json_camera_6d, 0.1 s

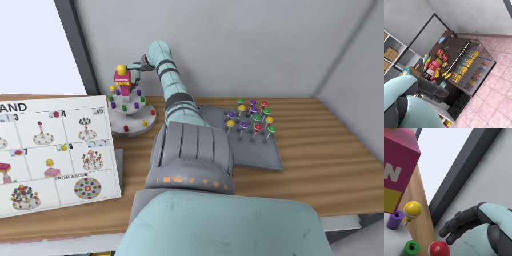R -264 -190 814, -36 77 53, -81 -53 23, 32, tips 13 17 105, 20 61 106, 5 61 106. L -412 287 -195, -9 72 69, 99 13 0, 81, tips 13 10 103, 18 -89 104, 3 -90 105. Base. Head -85 44. Camera 563, 9 -72 -69
{"right": {"position": [-0.264, -0.190, 0.814], "rotation": [-0.461, 0.350, -0.816, -0.813, -0.535, 0.230], "gripper": 0.032, "thumb": [0.013, 0.017, 0.105], "index": [0.020, 0.061, 0.106], "middle": [0.005, 0.061, 0.106]}, "left": {"position": [-0.412, 0.287, -0.195], "rotation": [0.090, -0.686, 0.722, 0.992, 0.129, -0.001], "gripper": 0.081, "thumb": [0.013, 0.010, 0.103], "index": [0.018, -0.089, 0.104], "middle": [0.003, -0.090, 0.105]}, "base": [0.000, 0.000, 0.000], "head": [-1.480, 0.760]}

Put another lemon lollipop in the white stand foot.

{"right": {"position": [-0.263, -0.194, 0.812], "rotation": [-0.461, 0.350, -0.816, -0.813, -0.535, 0.230], "gripper": 0.032, "thumb": [0.013, 0.017, 0.105], "index": [0.020, 0.061, 0.106], "middle": [0.005, 0.061, 0.106]}, "left": {"position": [-0.412, 0.287, -0.195], "rotation": [0.090, -0.687, 0.721, 0.992, 0.129, -0.001], "gripper": 0.081, "thumb": [0.013, 0.010, 0.103], "index": [0.018, -0.089, 0.104], "middle": [0.003, -0.090, 0.105]}, "base": [0.000, 0.000, 0.000], "head": [-1.480, 0.760]}
